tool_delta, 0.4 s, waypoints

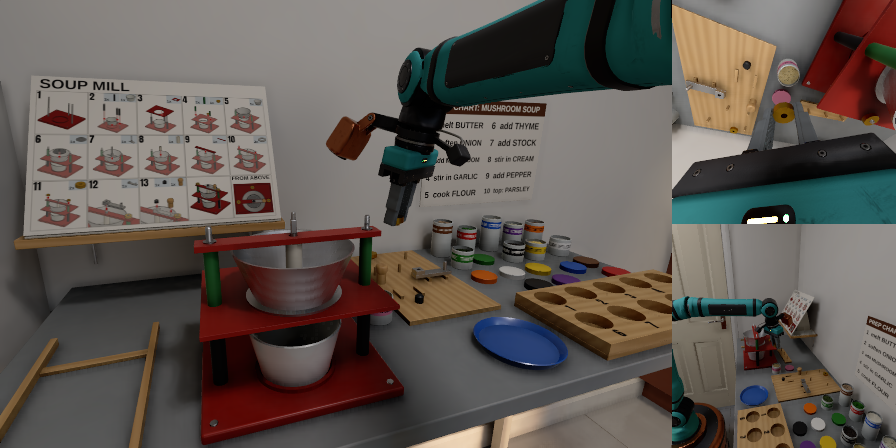R 108 150 616, -16 98 13, -62 0 -79, 27. Base. Camera 353, 0 26 97, 100 -1 0

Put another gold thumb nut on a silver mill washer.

R508599437490497462474 B500500500
